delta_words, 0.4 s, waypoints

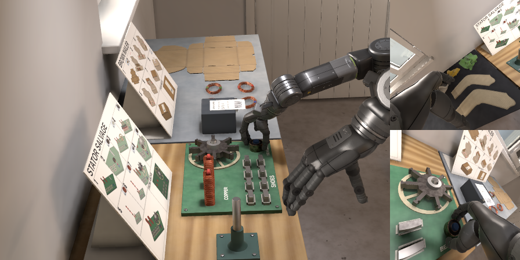R 135 906 1671, 1 100 -1, -69 1 72, 47, tips 14 15 124, 25 78 125, 6 78 126, -10 43 58, -22 40 54. L 183 578 866, 1 100 0, 100 -1 2, 96, tips 15 12 123, 21 -106 124, 4 -106 125, -13 -107 122, -28 -104 102. Base. Camera 939, -2 45 89, 100 5 0

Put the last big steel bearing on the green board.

R right 1 up 32 open 1t501500500i499501500m500501500r500497506l501499505 L right 0 tipaway 0 B500500500
